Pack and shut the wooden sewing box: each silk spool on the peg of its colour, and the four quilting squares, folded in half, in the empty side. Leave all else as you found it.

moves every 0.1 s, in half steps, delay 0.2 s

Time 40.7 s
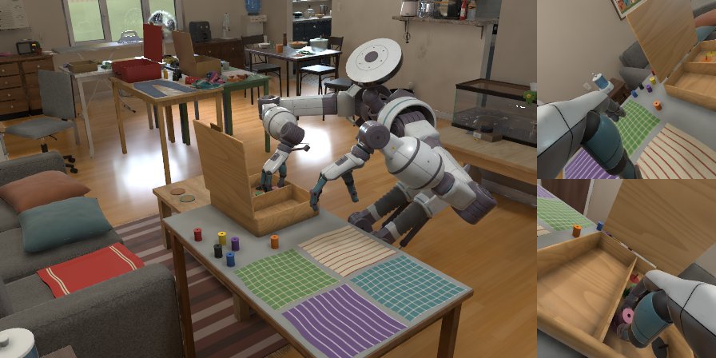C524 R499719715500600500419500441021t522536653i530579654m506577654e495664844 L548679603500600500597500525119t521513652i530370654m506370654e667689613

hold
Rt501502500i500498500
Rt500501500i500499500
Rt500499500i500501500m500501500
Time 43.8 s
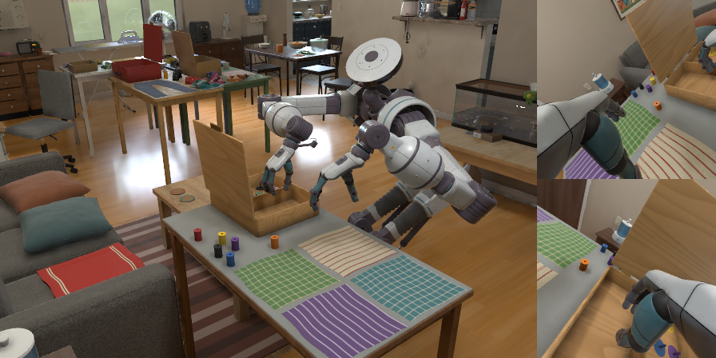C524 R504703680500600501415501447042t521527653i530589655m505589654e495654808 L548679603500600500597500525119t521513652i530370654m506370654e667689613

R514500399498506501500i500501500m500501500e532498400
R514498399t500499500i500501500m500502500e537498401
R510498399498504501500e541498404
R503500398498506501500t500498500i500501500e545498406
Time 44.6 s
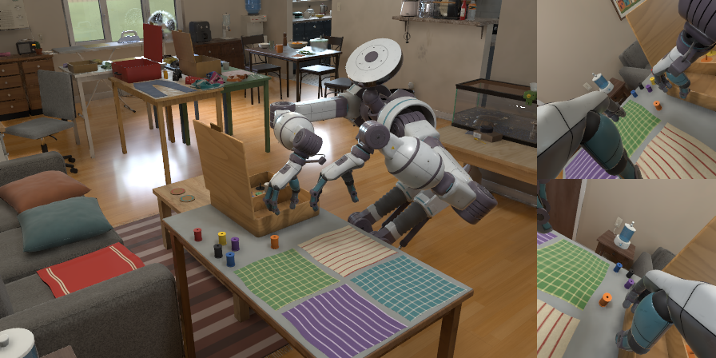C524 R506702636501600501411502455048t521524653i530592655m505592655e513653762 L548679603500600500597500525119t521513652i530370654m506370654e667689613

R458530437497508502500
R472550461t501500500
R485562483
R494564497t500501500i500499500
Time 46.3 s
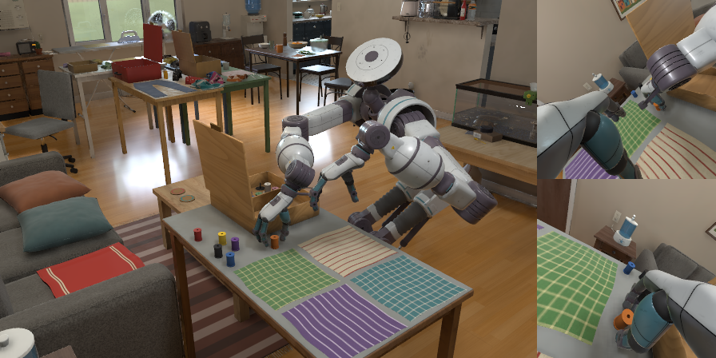C524 R498724622500600500408500460041t522527653i530588655m505588654e523665749 L548679603500600500597500525119t521513652i530370654m506370654e667689613

Rt500504500i500494500m500495500
Rt500503500i500496500m500496500
Rt500503500
Rt500502499i500498499
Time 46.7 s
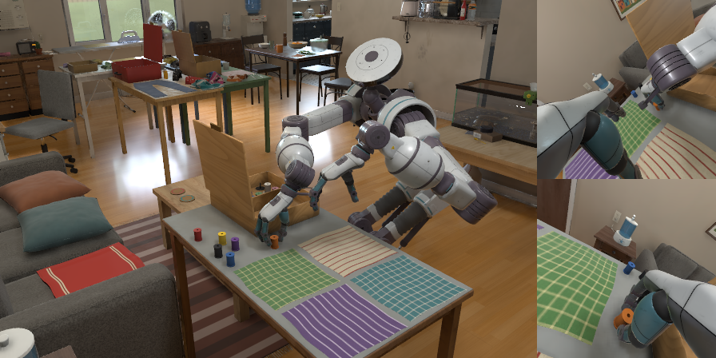C524 R498724622500600500408500460025t522535653i530581655m505580655e523665749 L548679603500600500597500525119t521513652i530370654m506370654e667689613

Rt500503499i500498499m500498499
Rt500503499i500497499m500498499
hold
hold
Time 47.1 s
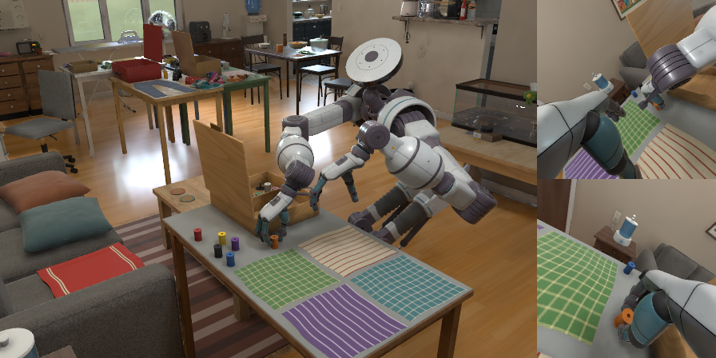C524 R498724622500600500408500460022t522536653i530579654m505577654e523665749 L548679603500600500597500525119t521513652i530370654m506370654e667689613

R500494500
R500484500
R500468500
R500454500
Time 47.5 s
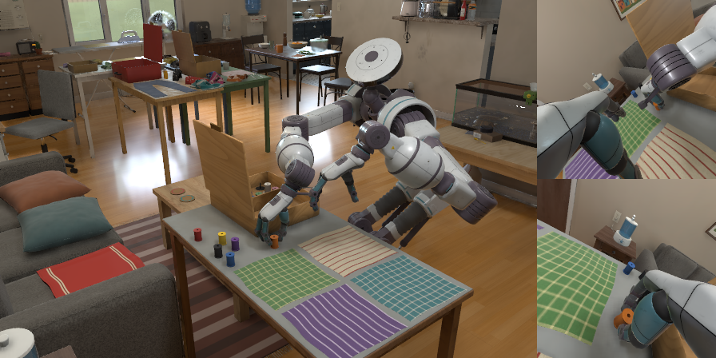C524 R498724622500600500408500460021t521536653i530579654m505576654e523665749 L548679603500600500597500525119t521513652i530370654m506370654e667689613

R500440500
R500432500e499460498
R501430502e498456501
R505430509e495458503
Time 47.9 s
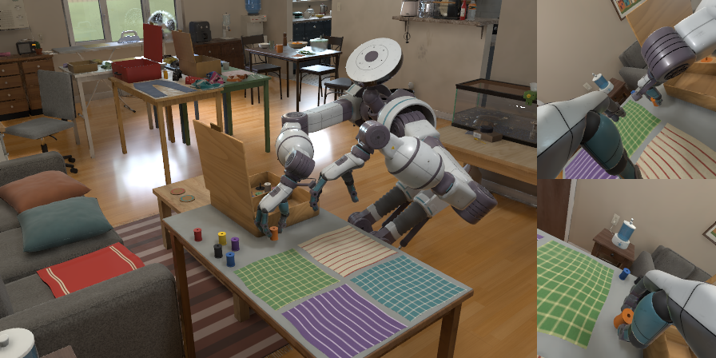C524 R498714622500600500408500460021t521536653i530579654m505576654e523661749 L548679603500600500597500525119t521513652i530370654m506370654e667689613

R516444530502502499500e480468526
R528460555e463476547
R535478575500504500500
R534490585
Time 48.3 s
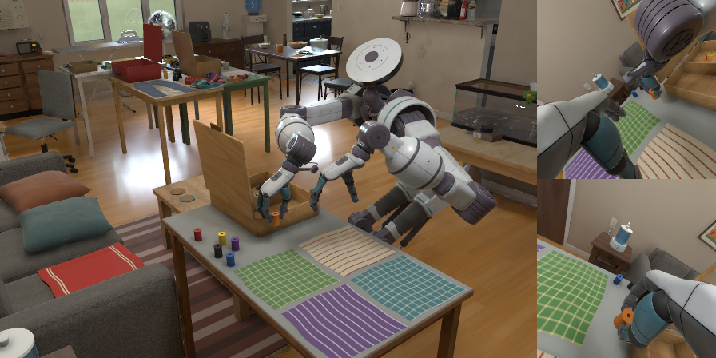C524 R500701625500600500408500460021t521536653i530579654m505576654e521653751 L548679603500600501597500525119t521513652i530370654m506370654e667689613

R521500590502504499500
R504502593e454498579
R478502589503504498500e458496578
R458502583501504497500e461498579
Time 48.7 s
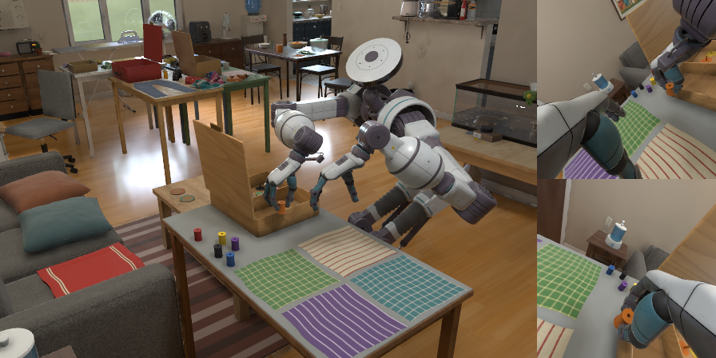C524 R505699643499600499407499463021t521536653i530579654m505576654e511652765 L548679603500600501597500525119t521513652i530370654m506370654e667689613

R444502577501504497500
R436504573
R432502570502502499500
R432502570502502499500e476500570
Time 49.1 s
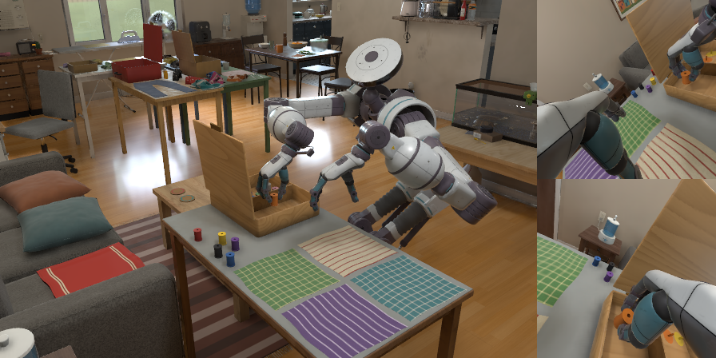C524 R497699659500600499406499465021t521536653i530579654m505576654e503651781 L548679603500600501597500525119t521513652i530370654m506370654e667689613

R434500569502504499500e480496568
R435500571e482498571
R435502571e483502570
R434500569500502500500e486502571
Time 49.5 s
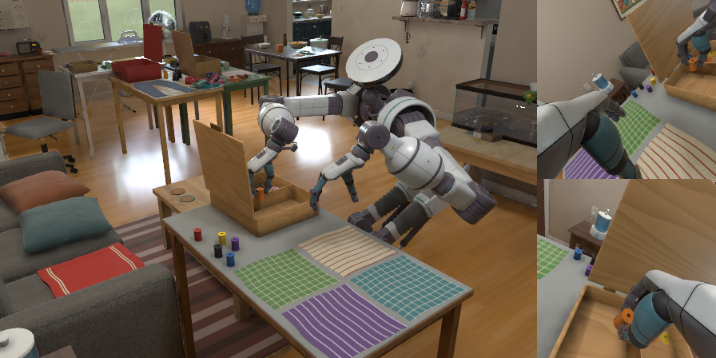C524 R482699675500600500406500467021t521536653i530579654m505576654e497652800 L548679603500600501597500525119t521513652i530370654m506370654e667689613

R434500569500504500500e489504567
R434500569e491502563
R435502571e492504565
R437504567500502500500e495504566
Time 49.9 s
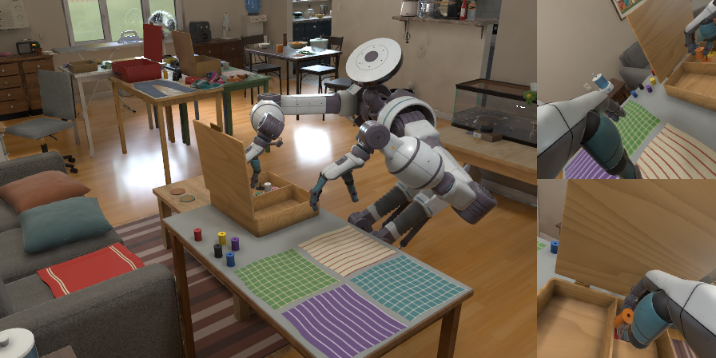C524 R468699689500600500405500468021t521536653i530579654m505576654e494653814 L548679603500600501597500525119t521513652i530370654m506370654e667689613

R446516558
R458532543501502502500
R478542525
R492542510
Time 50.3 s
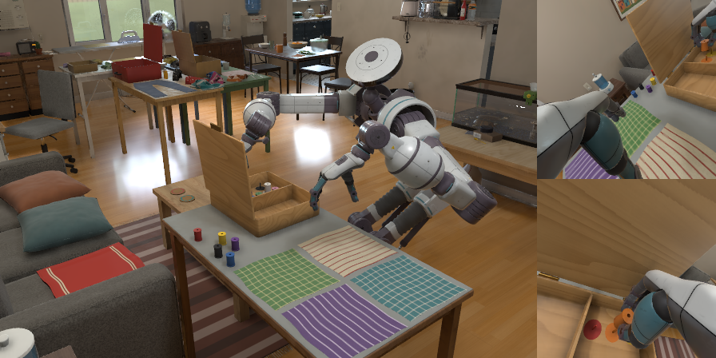C524 R458701700500600500405500469021t521536653i530579654m505576654e494654823 L548679604500600500597500525119t521513652i530370654m506370654e667689613

R500532500500500500500
R502522499
hold
hold
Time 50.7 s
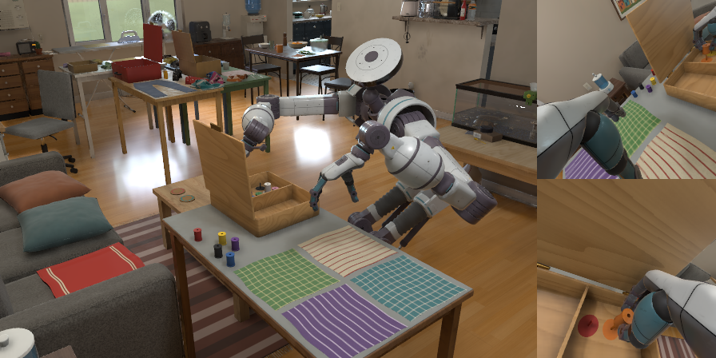C524 R456709702500600500405500470021t521536653i530579654m505576654e493659826 L548679603500600500597500525119t521513652i530370654m506370654e667689613

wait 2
R502500499
R502502499t502503500
R502504499
R503506501
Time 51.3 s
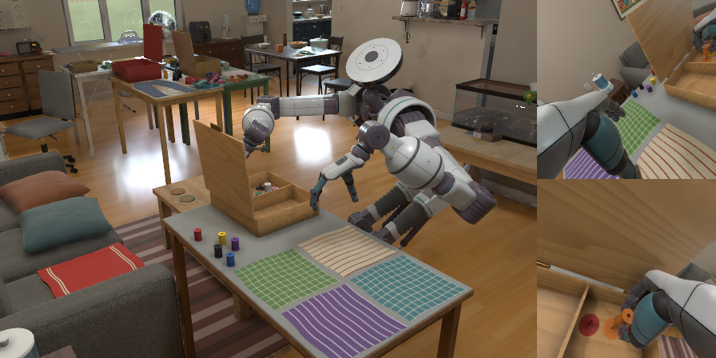C524 R456710702500600500405500470021t521536653i530579654m505576654e493659826 L548679603500600500597500525119t521513652i530370654m506370654e667689613

R503508501e500498500
R502512499e500498500
R500514500
R500516500
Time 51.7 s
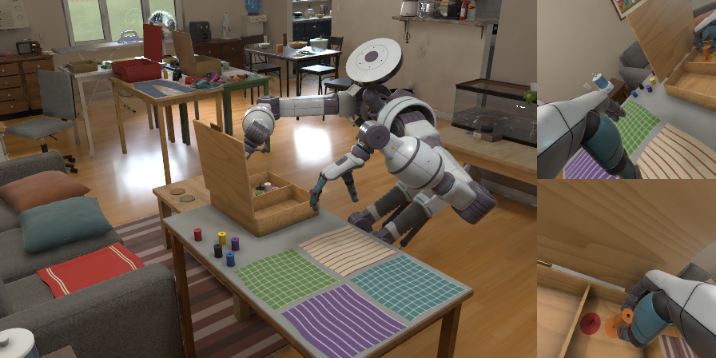C524 R457711702500600500405500470021t523536653i530579654m505576654e493659826 L548679603500600500597500525119t521513652i530370654m506370654e667689613

R500518500
R500520500
R500520500
R500518500
